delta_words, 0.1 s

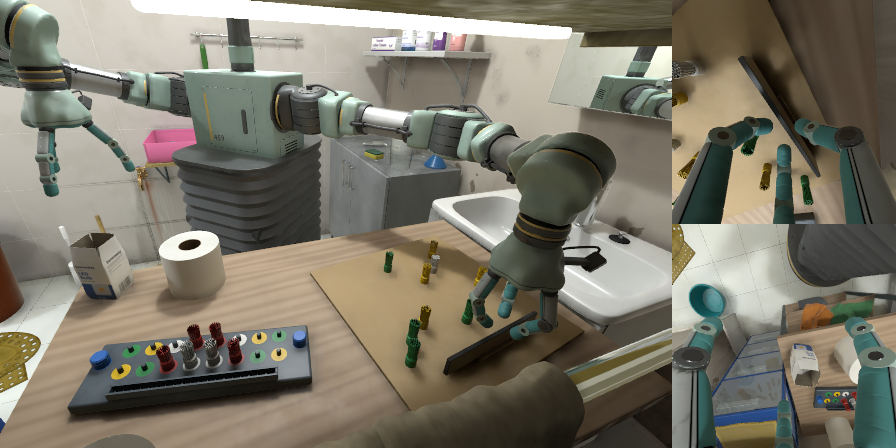R -491 211 567, 0 100 0, 92 0 -38, 142, tips 0 -82 147, 71 41 147, -71 41 147. L 269 351 344, 0 100 0, 48 0 -88, 30, tips 0 23 147, 20 -12 147, -20 -11 146. Base. Camera 413, 1 48 88, 100 -3 0

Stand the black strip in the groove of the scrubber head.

R right 0 tipaway 0 L left 9 down 14 near 4 tipaway 0 open 1t500500500i500500500m500500500 B500500500
